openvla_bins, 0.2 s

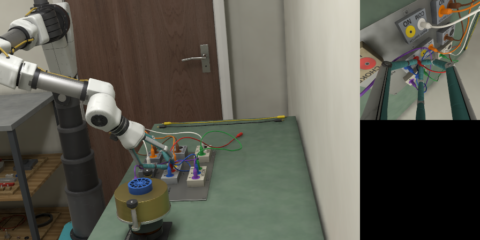R -38 134 1547, 64 54 54, 62 -79 5, 12, tips 0 -15 199, 10 5 198, -8 8 198. Base. Camera 664, -11 -94 -31

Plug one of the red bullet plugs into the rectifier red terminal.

129 129 128 131 153 137 0 128 128 128 128 128 128 128 128 128 128 128 128
